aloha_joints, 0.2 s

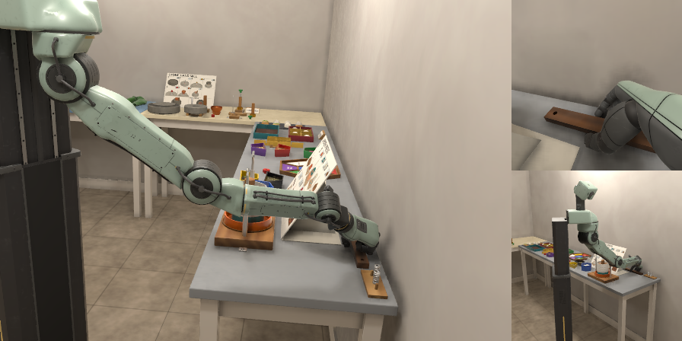R joints -37 46 40 33 -45 6, 641 585 18, -28 53 -80, 88 47 0, 25, tips 20 25 149, 20 87 150, 8 53 89, -13 48 79. Torso joints 653. Base. Camera 1039 -694 632, -50 82 -29, 84 54 5
[-0.641, 0.801, 0.699, 0.576, -0.784, 0.107, 0.22, 0.020, 0.025, 0.149, 0.020, 0.087, 0.150, 0.008, 0.053, 0.089, -0.013, 0.048, 0.079, 0.653, 0.000, 0.000, 0.000]

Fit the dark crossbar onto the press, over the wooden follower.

[-0.642, 0.801, 0.695, 0.577, -0.780, 0.105, 0.19, 0.019, 0.029, 0.149, 0.020, 0.084, 0.150, 0.008, 0.053, 0.089, -0.013, 0.048, 0.080, 0.653, 0.000, 0.000, 0.000]
